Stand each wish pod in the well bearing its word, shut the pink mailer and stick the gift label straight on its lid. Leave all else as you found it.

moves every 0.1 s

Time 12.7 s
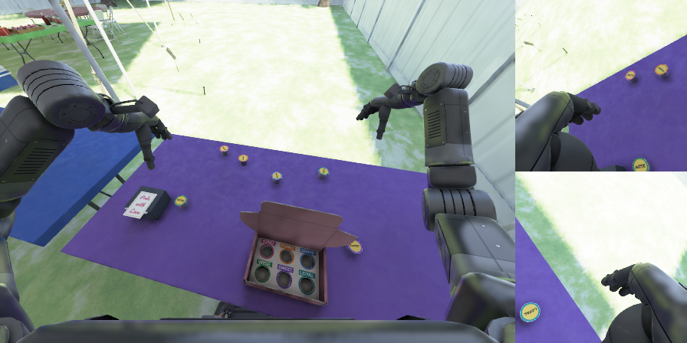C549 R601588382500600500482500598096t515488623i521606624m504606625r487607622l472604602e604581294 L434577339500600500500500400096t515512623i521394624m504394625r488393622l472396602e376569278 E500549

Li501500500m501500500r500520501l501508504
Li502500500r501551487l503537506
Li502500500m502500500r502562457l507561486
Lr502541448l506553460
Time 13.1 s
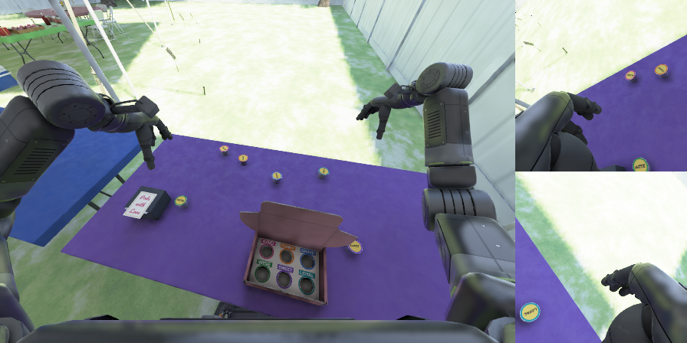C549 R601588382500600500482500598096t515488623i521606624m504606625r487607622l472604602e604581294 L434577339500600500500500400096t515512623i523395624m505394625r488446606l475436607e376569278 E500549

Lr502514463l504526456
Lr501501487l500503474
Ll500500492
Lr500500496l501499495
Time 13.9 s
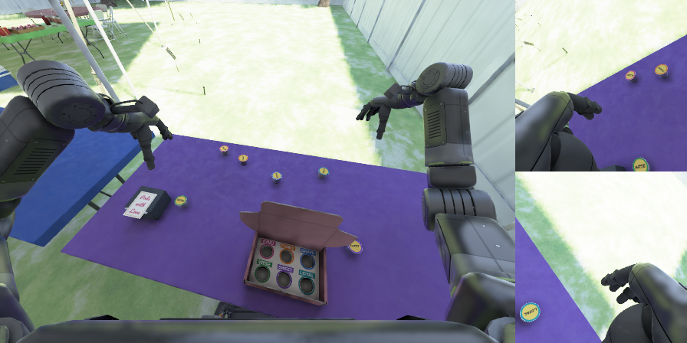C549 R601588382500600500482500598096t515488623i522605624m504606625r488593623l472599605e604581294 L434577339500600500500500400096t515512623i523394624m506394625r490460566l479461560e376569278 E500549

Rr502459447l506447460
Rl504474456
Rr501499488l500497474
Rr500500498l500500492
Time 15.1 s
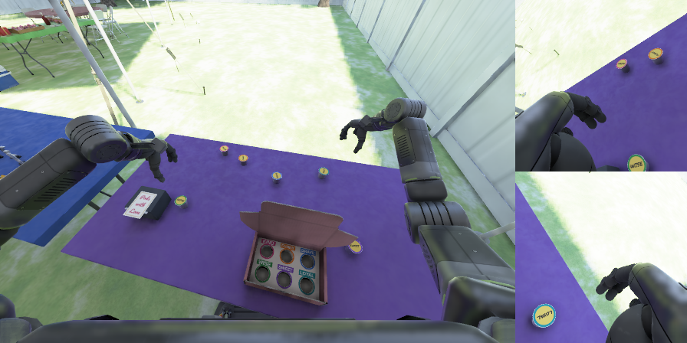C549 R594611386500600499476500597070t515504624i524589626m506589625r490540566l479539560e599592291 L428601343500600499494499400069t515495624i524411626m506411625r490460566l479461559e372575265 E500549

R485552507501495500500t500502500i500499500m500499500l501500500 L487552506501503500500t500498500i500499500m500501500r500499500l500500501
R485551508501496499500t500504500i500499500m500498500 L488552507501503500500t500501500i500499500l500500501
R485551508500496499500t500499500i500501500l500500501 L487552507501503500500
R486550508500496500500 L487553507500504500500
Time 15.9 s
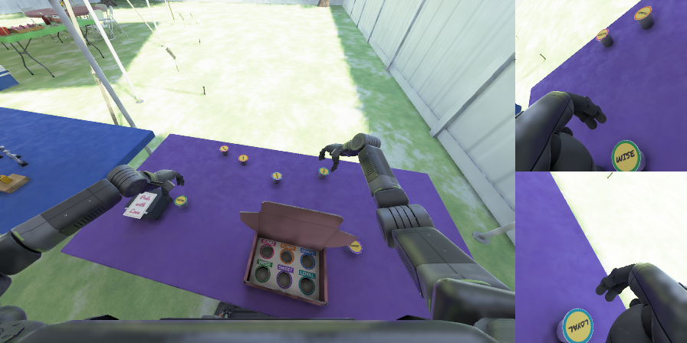C549 R584647392500600500465501594066t515506625i524587626m506587625r490541566l478539560e589599293 L418644349500600500484500401067t515494624i524412626m506412625r490459566l479461560e374586258 E500549

hold
L500499499
hold
hold
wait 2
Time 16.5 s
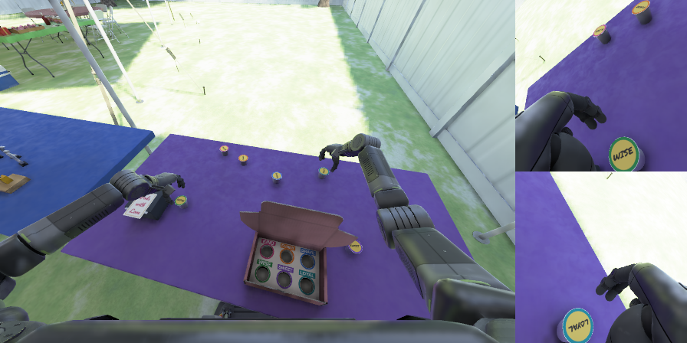C549 R584647392500600500465500594067t515506624i524587626m506588625r490541566l478539560e589599293 L417647350500600500483500401067t515494624i524412626m506412625r490459566l479461560e374587258 E500549

L501497499
hold
hold
hold
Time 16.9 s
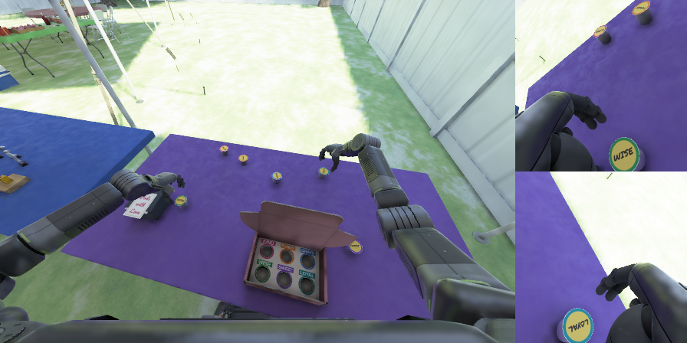C549 R584647392500600500465500594067t515506624i524587626m506588625r490541566l478539560e589599293 L417647350500600500483500401067t515494624i524412626m506412625r490459566l479461560e374586258 E500549

R500512500 L501512499e502502502
R500524500 L501524499
R500529500 L501529499
R500524500 L501525500
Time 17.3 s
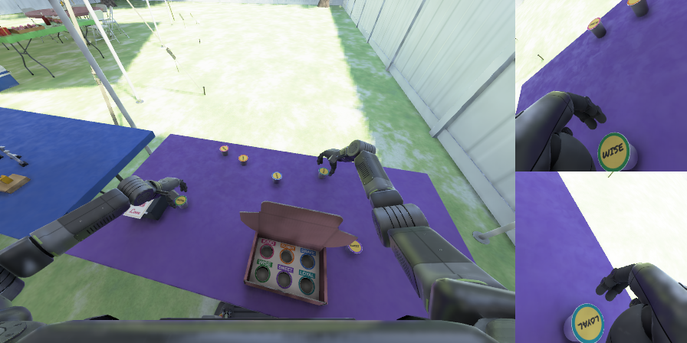C549 R584656392500600500465500594067t515506624i524587626m506588625r490541566l478539560e586599294 L417656350500600500483500401067t515494624i524412626m506412625r490459566l479461560e376589258 E500549

R501518499 L500518499
R501513498 L501513498
R500507499 L500507498
hold
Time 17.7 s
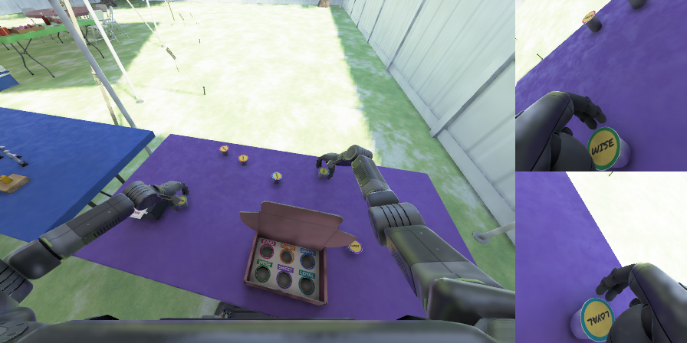C549 R584661392500600500465500594067t515506624i524587626m506588625r490541566l478539560e585600295 L417661349500600500483500401067t515494624i524412626m506412625r490459566l479461560e377592258 E500549

L500499500
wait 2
Rt500505500i500495500m500494500 Lt500494500i500505500m500506500
R501500499t500511500i500489500m500489500 L501499499t500489500i500510500m500511500
Rt500511500i500489500m500488500 L501500499t500488500i500511500m500512500
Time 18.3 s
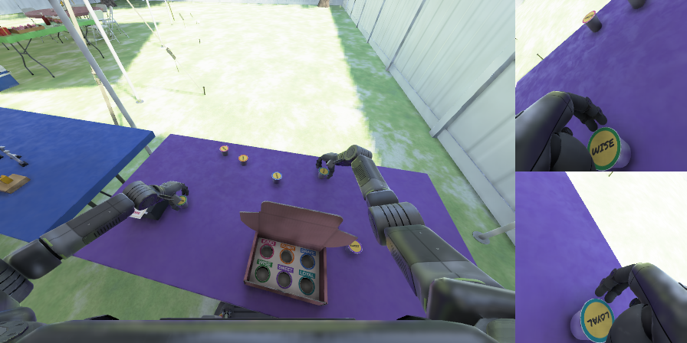C549 R584661392500600500465500594057t515510625i524582626m506583625r490541566l478539560e584599295 L417661350500600500483500401056t515489624i524417626m506417625r490459566l479461560e377592258 E500549

R500500499t500511500i500488500m500488500 Lt500489500i500511500m500512500
R500500499t500509500i500494500m500495500 L500501499t500499500i500501500m500501500l500500499
Rt500502500i500495500m500495500 L500499499t500496499i500502499m500502499r500500498l500500498
R501494499t500501499i500498499m500499499r500500499l500500499 L500494499t500493499m500502499r500500497l501500497
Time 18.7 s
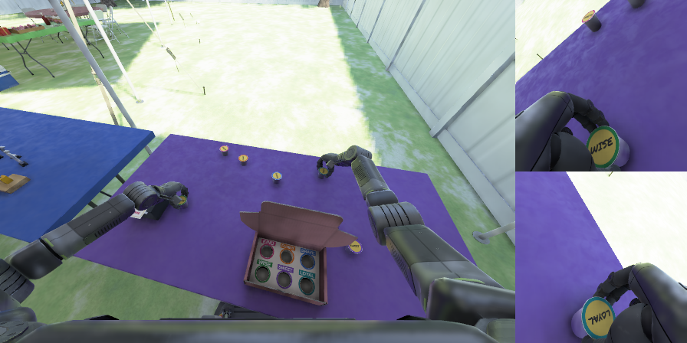C549 R584662392500600500465500594040t515519625i524574626m506573626r490541566l478539560e584599295 L417661350500600500483500401043t515482625i524424626m506424626r490459566l479461560e377592258 E500549

R501486499t500506499i499496499m500497499r500500497l501500497 L501485500t500492499i500505499m500505499
R502476496500499500500t501508499 L505472500m500505499r500500497l501499497
R503470493500497500500t501509499i499495499m500496499r500500497l501501497 L512463499i499505500m500505499r500500497
R506470487500491500500i500494499r500500497l501500497 L526462498500501500500t501493499m500505499l500500498
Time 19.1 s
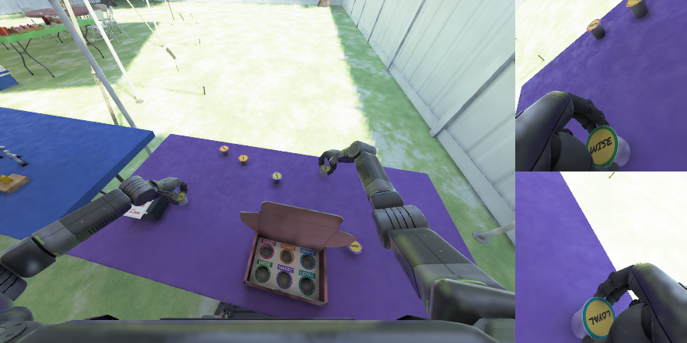C549 R584654391500600500464500593038t515519624i524573625m506572625r490540563l479539557e588600293 L419653350500600500483500401039t515480624i524426625m506426625r490459561l479460556e376589259 E500549

R508475482500486500500r500500497l501500498 L541466498500502500500r500500497l500500498
R511483478500483500500m500496499r500500497l500500498 L551473498l500500498
R512488475500482501500r500500497l500500498 L551478499500502500500
R513490474500482501500 L536486499t500493499r499499498l500499498
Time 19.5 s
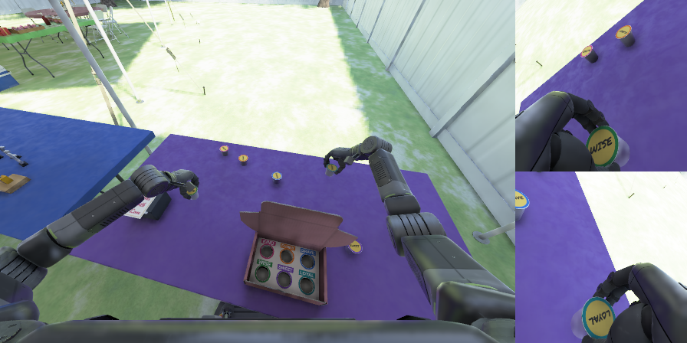C549 R588646383501600501445500584038t515519624i524572625m506572625r490540560l479540554e594600288 L437641349500600501481501402039t516480624i523426625m506426625r491460559l479460553e380593265 E500549

R512492474500483500500r500501497l500501498
R508494483500489500500
R502496492 Lr500499499l500499499
Rr500501499l500501499
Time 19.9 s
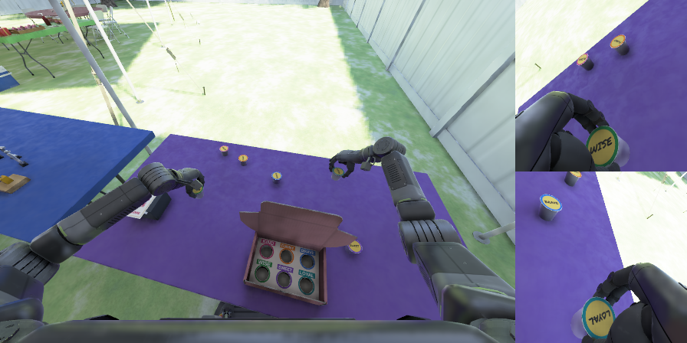C549 R591645377500600501432500574038t515519624i524572625m506572625r490541557l479541552e598600285 L440640349500600501480500402039t515480624i523426625m506426625r490459557l478459552e382594267 E500549

L500499499
R500499499 Lr500499499
Rr499501499 B499501498
L500499499 B498505491
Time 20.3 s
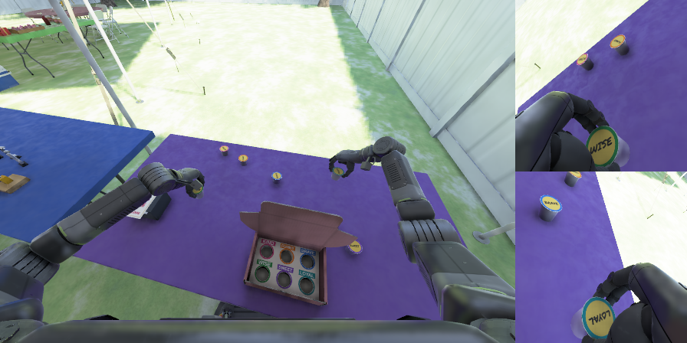C549 R591644377500600500432500574038t515519624i524572625m506572625r490542556l478541551e599600284 L440640349500600500480500402039t515480624i523426625m506426625r490458556l478458551e382594267 E500549

B496512480
B493518468
B491524459
B489530450
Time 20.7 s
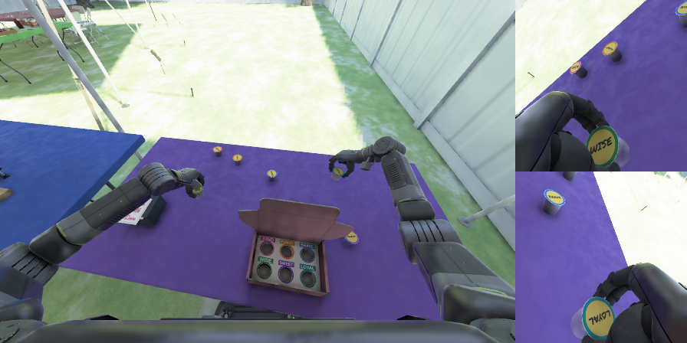C549 R590645376500600500433500574038t515519624i524572625m506572625r490542556l478542551e598600284 L440640349500600500480500402039t515480624i523426625m506426625r490457556l478458551e381594266 E500549

B488534442
B487538434
B486541429
B485545424
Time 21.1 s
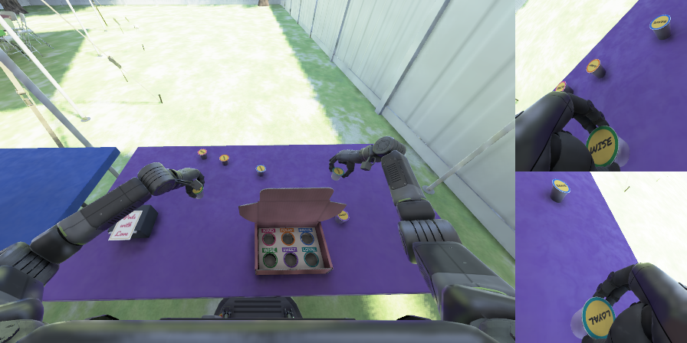C549 R591644377500600500432500574038t515519624i524572625m506572625r490542556l478542551e597600281 L440640349500600500480500402039t515480624i523426625m506426625r490457556l478458551e380594269 E500549

B484547421
B484547419
B484547419
B485547419
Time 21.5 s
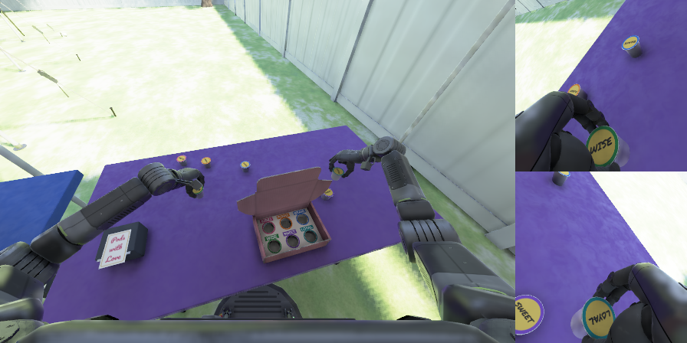C549 R591644377500600501433500574038t515519624i524572625m506572625r490542556l478542551e598600285 L440640349500600500480500402039t515480624i523426625m506426625r490457556l478458551e382594267 E500549

B485545424
B486543428
B486540432
B488535439
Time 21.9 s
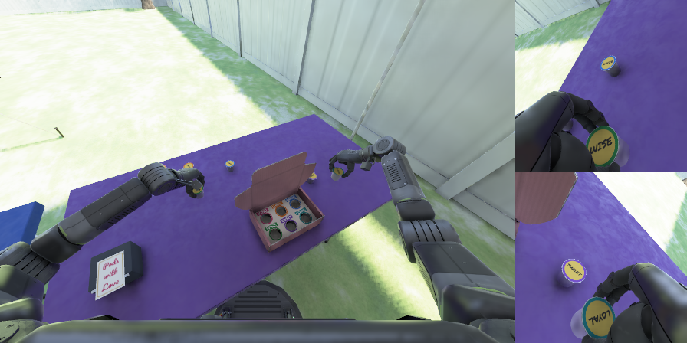C549 R591644377500600501433500574038t515519624i524572625m506572625r490542556l478542551e599600285 L441640349500600500480500402039t515480624i523426625m506426625r490457556l478458551e382594267 E500549

B489530447
B491526455
B493520466
B495514476
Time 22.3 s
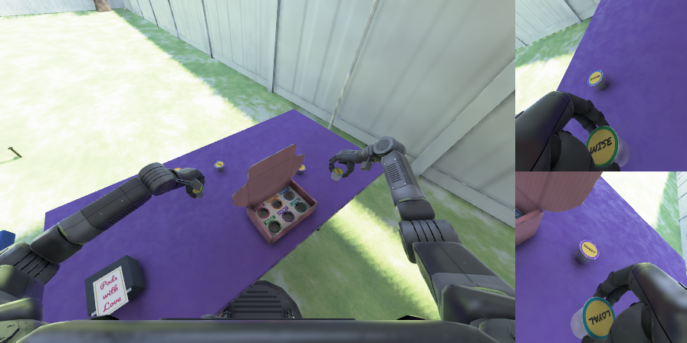C549 R591644377500600501433500574038t515519624i524572625m506572625r490542556l478542551e599600285 L441640349500600500480501402039t515480624i523426625m506426625r490457556l478458551e382594267 E500549

R501500500 B497507487
hold
hold
hold
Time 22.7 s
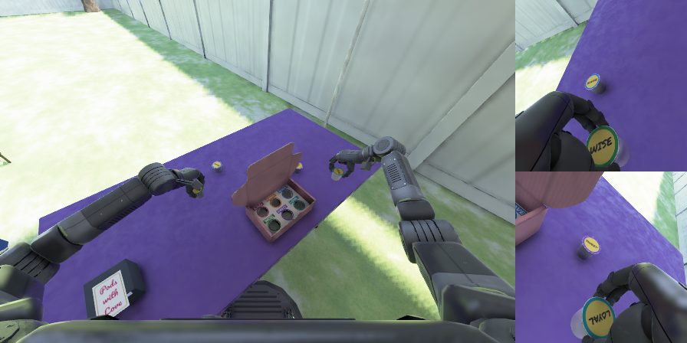C549 R591644377500600501433500574038t515519624i524572625m506572625r490542556l478542551e599600285 L441640349500600500480500402039t515480624i523426625m506426625r490457556l478458551e382594267 E500549

hold
hold
L510486491500502500500
L522473484499504499500
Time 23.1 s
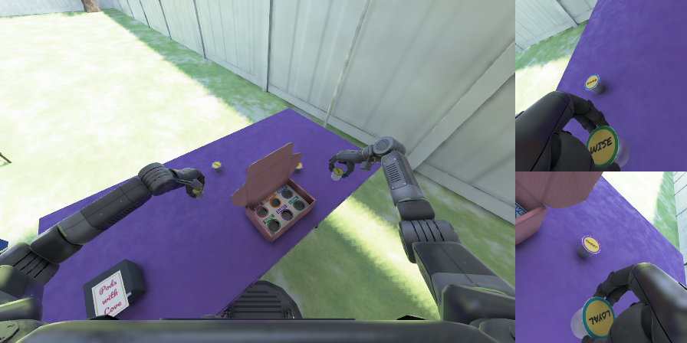C549 R591644377500600500433500574038t515519624i524572625m506572625r490542556l478542551e599600285 L442639348500600500479500402039t515480624i523426625m506426625r490457556l478458551e382594267 E500549

L531462479498506499500
L534459476497508499500
L535457475497510499500
L536457475497510499500
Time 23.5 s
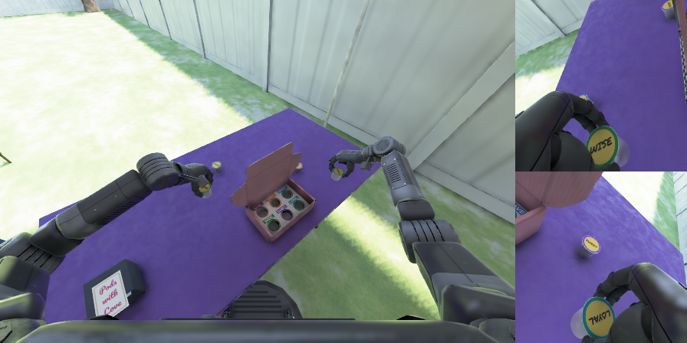C549 R591645377500600500433500574038t515519624i524572625m506572625r490542556l478542551e598600285 L454623340501600497470498405039t515480624i523426625m506426625r490457556l478458551e383592272 E500549

L536457475497510499500
L537458475497509499500
L538460475498507499500
L540464475498506499500
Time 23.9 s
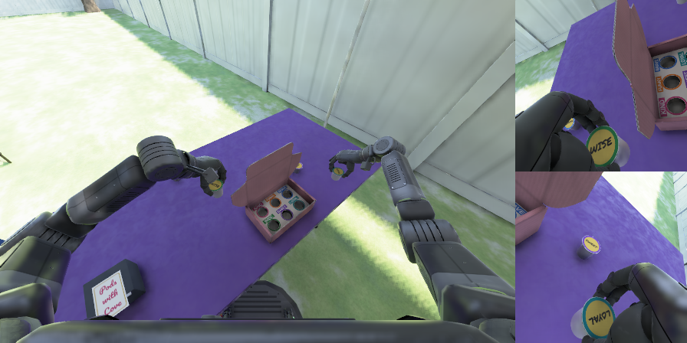C549 R591644377500600500433500574038t515519624i524572625m506572625r490542556l478542551e598600285 L469607330502600494459495409039t515480624i523426625m506426625r490457556l478458551e391590284 E500549

Rt502508498i498494499r500501500 L545471475
L550481477
L552499482500498500500e548502531
L551516488501496500500e542499524
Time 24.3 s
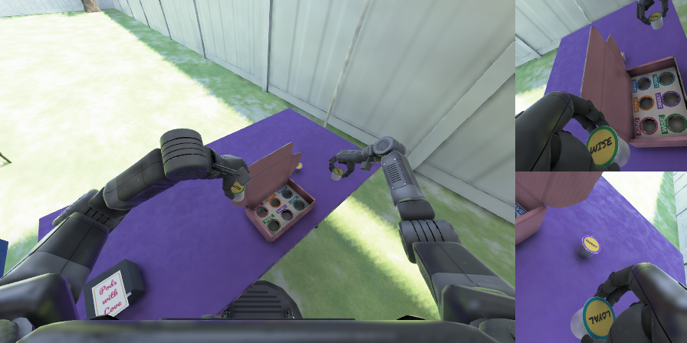C549 R591645377500600500433500574038t517519624i523572625m506571625r490543556l478542551e598600285 L488600321502600493456495410039t515480624i523426625m506426625r490457556l478458551e408590298 E500549

L544532495502493501500e534506514
L538542499503492501500t499493499i500504499e532516504
Rt500508499i500494499 L533548502503491501500e530523497
L530550504503490501500
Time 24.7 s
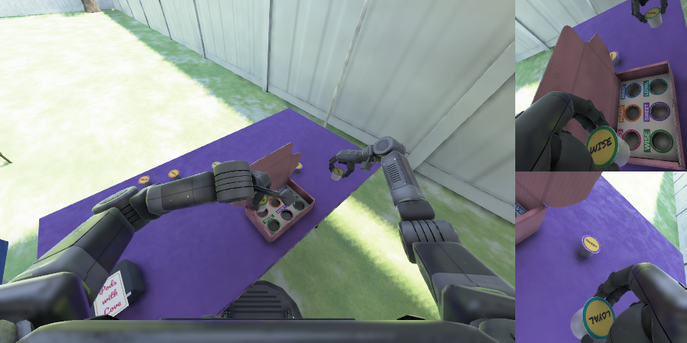C549 R591645376500600500433500574038t517519624i523572625m506571625r490543556l478542551e598600285 L504615321501600496466496406039t515480624i524426625m506426625r490457556l478458551e421595301 E500549

L528550504503490501500
L526549504503491500500
L519545503502494500500
L513542502502496500500e512514490
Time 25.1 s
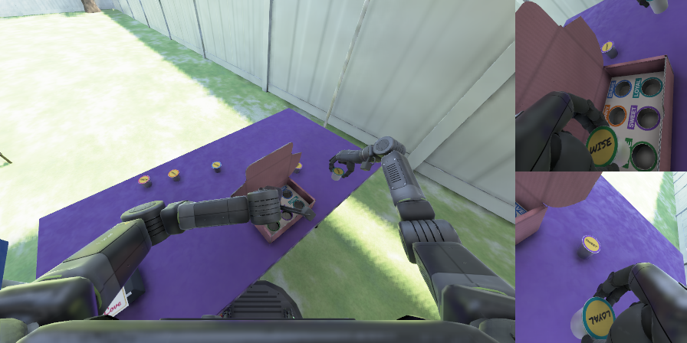C549 R591645376500600500433500574038t516519624i524572625m506571625r490543556l478542551e598600285 L515635323500600499477499403039t514480624i524427625m506426625r490457556l478458551e431604297 E500549

Rt499508499 L506536500
L503530500501499500500
L500519499
hold
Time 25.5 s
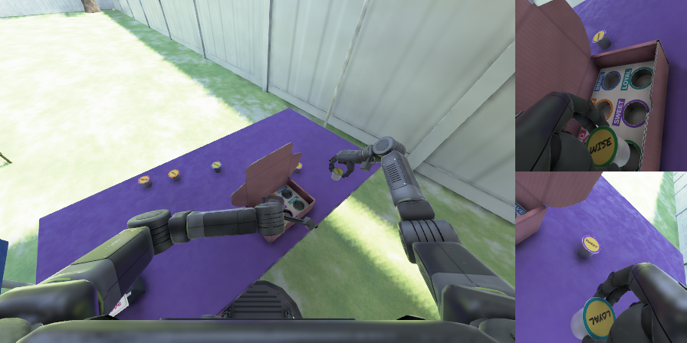C549 R591645377500600500433500574038t515519624i524572625m506571625r490543556l478542551e598600285 L517647323500600500479500402039t514480624i524427625m506426625r490457556l478458551e433608294 E500549

Lt501493499
hold
hold
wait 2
L498499500
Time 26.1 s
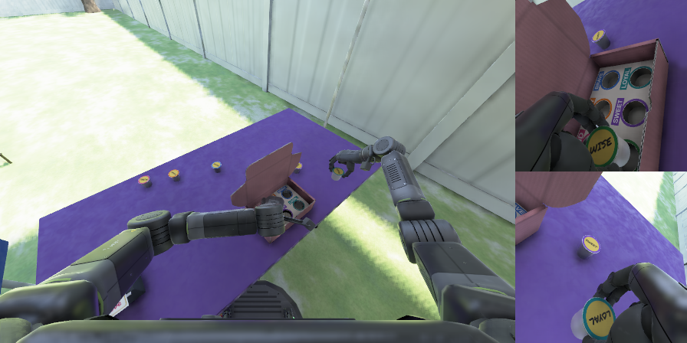C549 R591645377500600500433500574038t515519624i524572625m506571625r490543556l478542551e598600285 L517648323500600500479500402039t515480624i524427625m506426625r490457556l478458551e432608293 E500549

hold
hold
L499499499
Lt502493499
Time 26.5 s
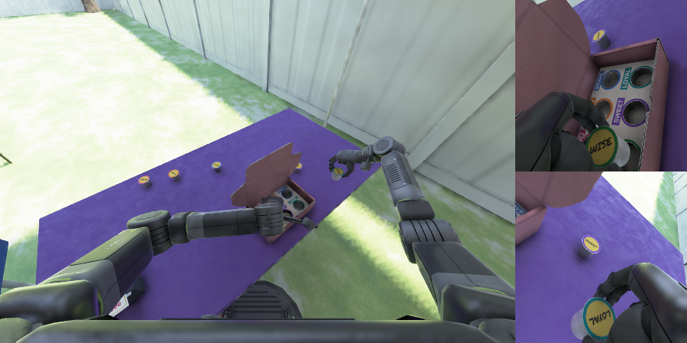C549 R591645377500600500433500574038t515519624i524572625m506571625r490543556l478542551e598600285 L516648323500600500479500402039t515480624i524427625m506426625r490457556l478458551e432608293 E500549

hold
L499500498
L498502497
L498506496
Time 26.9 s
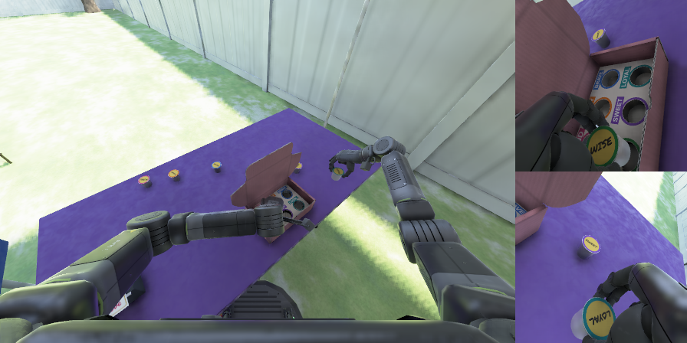C549 R591645377500600500433500574038t515519624i524572625m506571625r490543556l478542551e598600285 L516648323500600500479500402039t516480624i524426625m506426625r490457556l478458551e432608293 E500549

L498510497
L499513499
L499516499
L500516499
